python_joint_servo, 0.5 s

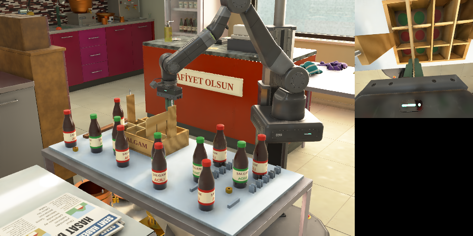R joints 80 45 80 0 54 -36, 88 -541 163, 1 0 -100, -70 -72 0, 4. Torso joints 499. Base. Camera 1703 -574 724, -94 4 -34, 5 100 -2
arm.servo_j([1.399, 0.792, 1.400, 0.005, 0.943, -0.628])
arm.gripper.move(0.004)
torso.move(0.499)
base.move(0.000, 0.000, 0.000)

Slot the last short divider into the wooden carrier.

arm.servo_j([1.397, 0.889, 1.418, 0.006, 0.828, -0.627])
arm.gripper.move(0.000)
